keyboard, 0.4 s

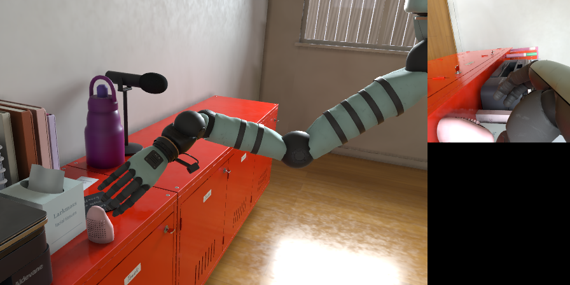R -184 401 714, -71 71 -6, -4 -13 -99, 66, tips 15 6 125, 24 87 126, 5 87 125, -14 87 122, -37 88 110. Base. Camera 501, 2 33 94, 100 -5 0

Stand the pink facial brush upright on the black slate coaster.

> a15 f13 s2 l1 x5 thumb 0 4 0 index 0 -2 0 middle 0 -5 0 ring 0 -5 0 little 1 -4 0
